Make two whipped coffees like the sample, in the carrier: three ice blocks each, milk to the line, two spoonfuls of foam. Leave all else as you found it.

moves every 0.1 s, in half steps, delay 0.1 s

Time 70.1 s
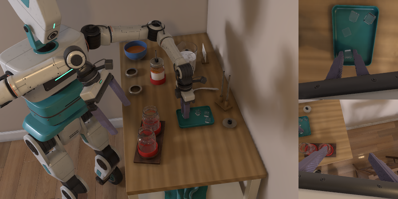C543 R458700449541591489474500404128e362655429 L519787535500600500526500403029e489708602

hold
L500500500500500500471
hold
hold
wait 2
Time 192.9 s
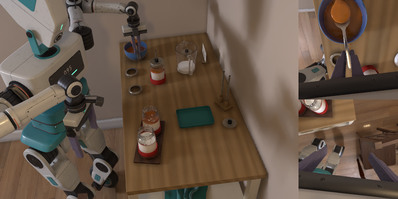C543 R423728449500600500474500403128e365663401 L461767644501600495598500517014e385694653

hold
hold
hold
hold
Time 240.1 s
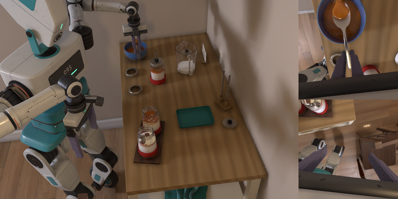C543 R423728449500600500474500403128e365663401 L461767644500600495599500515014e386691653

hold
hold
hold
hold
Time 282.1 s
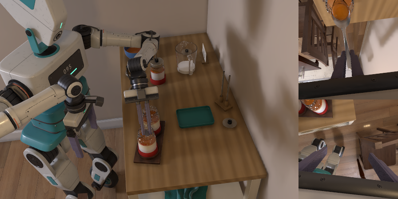C543 R423728449500600500474500403128e365662401 L477735461509566425599500512014e483709580

L495480533459502496500
L495480531461502496500
L497482526465500496500
L496486522474500497500
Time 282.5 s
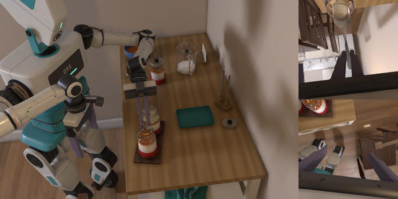C543 R423728449500600500474500403128e365662401 L476730468511540409599500512014e477719601

L497490514484500498500
L499494508490500499500
hold
L500500502498500500500
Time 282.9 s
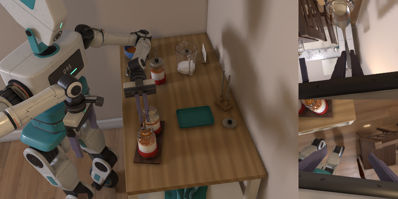C543 R423728449500600500474500403128e365662401 L476728471512528405599500512014e472723609

hold
hold
hold
hold
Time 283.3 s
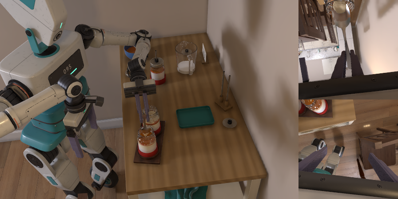C543 R423728449500600500474500403128e365662401 L476728471512528405599500512014e471724609

L500494498
L500492498
L500498500
L500506500
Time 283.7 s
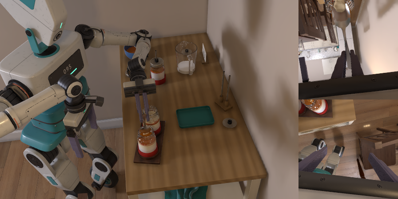C543 R423728449500600500474500403128e365662401 L476727471512528405599500512014e472723609

L500502500
L500494500
L500498500
L500506500e502494502
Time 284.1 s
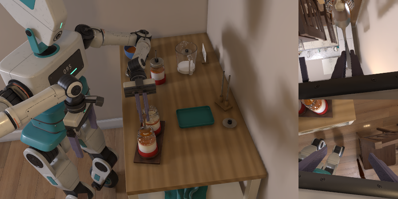C543 R423728449500600500474500403128e365662401 L476727471512528405599500512014e472723609

L500502500e502492502
L500494502e502494500
L500498502
L500506500
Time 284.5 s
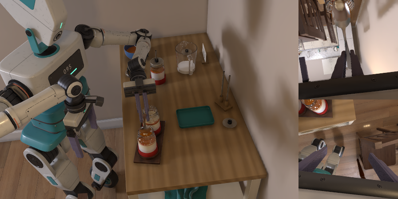C543 R423728449500600500474500403128e365662401 L476727471512528405599500512014e472722609

L500502500
L500494500
L500498500
L500506500
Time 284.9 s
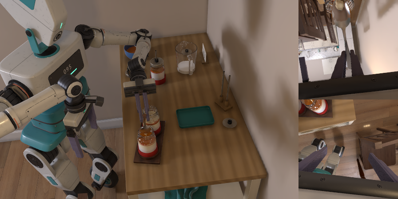C543 R423728449500600500474500403128e365662401 L476727471512528405599500512014e472722609

hold
hold
hold
hold
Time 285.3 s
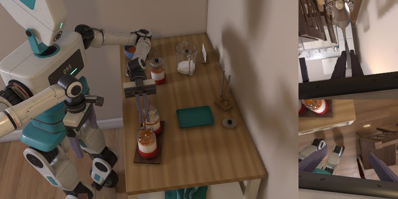C543 R423728449500600500474500403128e365662401 L476728471512528405599500512014e472723609

hold
hold
L499502494506500501500
L501506486514500501500
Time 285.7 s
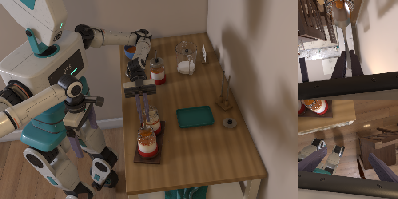C543 R423728449500600500474500403128e365662401 L476728471512528405599500512014e472723609

L504510478524500502500
L505514473531500505500
L503514470535500504500
L503514470537500504500
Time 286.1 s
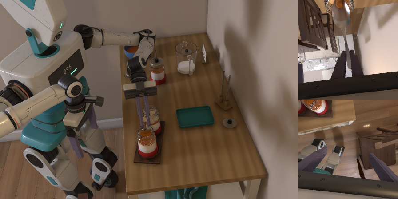C543 R423728449500600500474500403128e365662401 L477731466511546412599500512014e477718600

L503514472537500504500
L503514472537500504500
L503512472537498504500
L503512474536498502500
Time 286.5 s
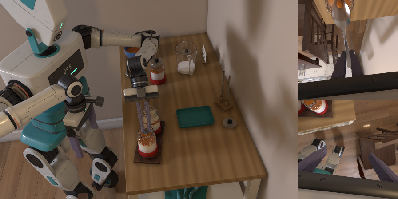C543 R423728449500600500474500403128e366662401 L477734459508570429599500512014e483709581

L502516478534500502500
L502518484535500504500
L503520488537500504500
L503520488537500504500
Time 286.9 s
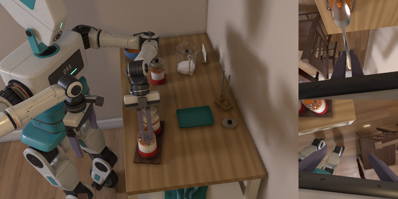C543 R423728449500600500474500403128e365662401 L478738455506587451599500512014e482700563

L503522492534498502500
L506518497532496503500
L516514516524492504500
L528510537516486502500
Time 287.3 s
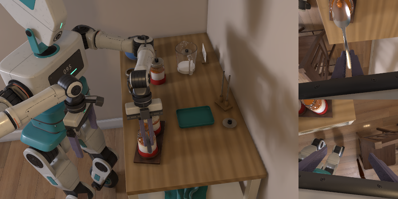C543 R423728449500600500474500403128e365662401 L479742454503597475599500514014e477693545

L540506552510482501500
L543502562506480501500
L548502574504476502500
L555502585504472502500
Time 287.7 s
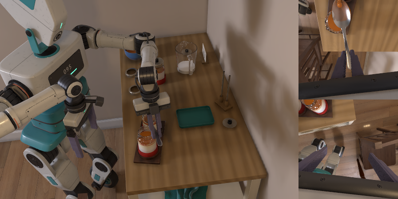C543 R423728449500600500474500403128e365662401 L487743466505598482596500528014e479692550

L560502590502470502500
L560502592502470502500
L560504592504470502500
L560504590504470502500
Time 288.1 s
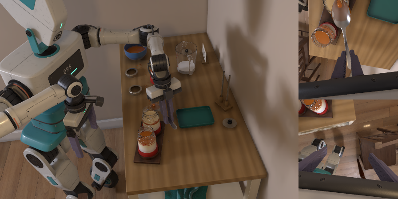C543 R423728449500600500474500403128e365662401 L500744486508599485587500549014e483693567

L560506590504470502500
L558508591504470502500
L558510591504470502500
L556514593502470502500
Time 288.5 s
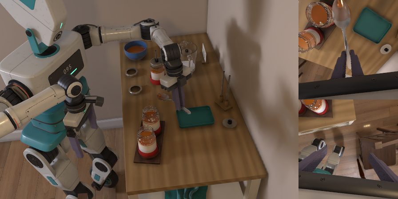C543 R423728449500600500474500403128e365662401 L513745506510599490574500568014e484694581

L556520593502470502500
L556524591502470502500
L551528589502470502500
L549534587502470502500
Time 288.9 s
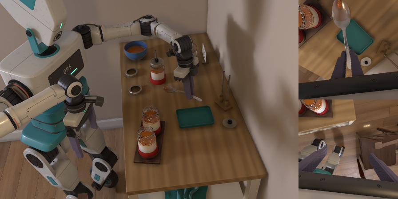C543 R423728449500600500474500403128e365662401 L526750527510599493556500583014e482696594

L547540588502468502500
L545546586502468502500
L545548586502470502500
L545548586502470502500
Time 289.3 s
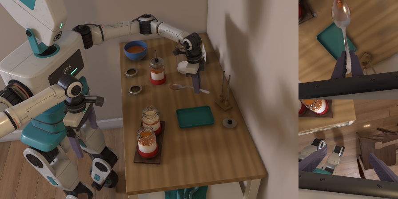C543 R423728449500600500474500403128e365662401 L536759546509599497534500594014e480699603

L545548584500470502500
L543548584500470502500
L545548586500470502500
L543548582502472502500
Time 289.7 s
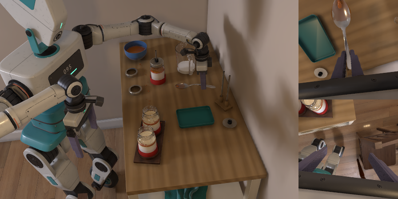C543 R423728449500600500474500403128e365662401 L546770565508600499512500599014e478703607

L535546569502476500500
L530546555502480500500
L518552534500488500500
L507558513500496500500
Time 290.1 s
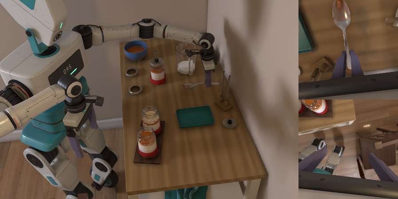C543 R423728449500600500474500403128e365662401 L553781580506600501494500600014e478706605

L502548504
L502530498
L500514498
hold
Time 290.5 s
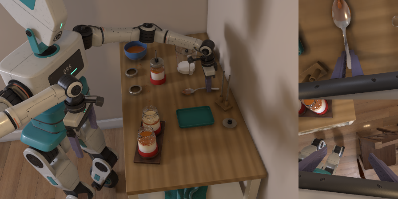C543 R423728449500600500474500403128e365662401 L554790581506600501493500600014e479710602

L500500500
hold
hold
L500500500500500500521
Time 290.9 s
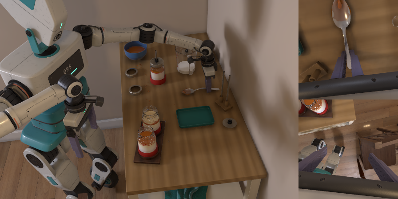C543 R423728449500600500474500403128e365662401 L554790581506600501493500600014e479711602

hold
hold
hold
hold
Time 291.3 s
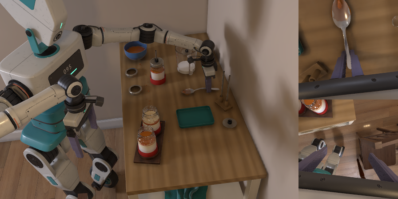C543 R423728449500600500474500403128e365662401 L554790581506600501493500600019e479711602

hold
hold
hold
hold
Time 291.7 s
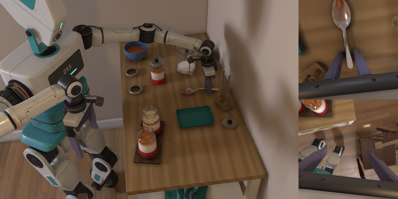C543 R423728449500600500474500403128e365662401 L554790581506600501493500600035e479711602

hold
hold
hold
hold
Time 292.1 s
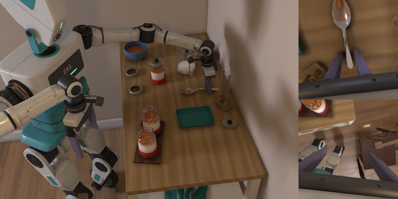C543 R423728449500600500474500403128e365662401 L554790581506600501493500600035e479711602

hold
hold
hold
hold
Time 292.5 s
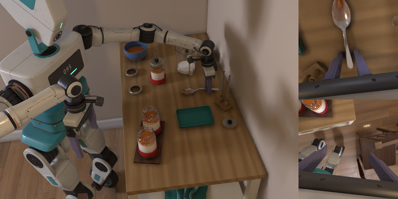C543 R423728449500600500474500403128e365662401 L554790581506600501493500600035e479711602

hold
hold
hold
hold
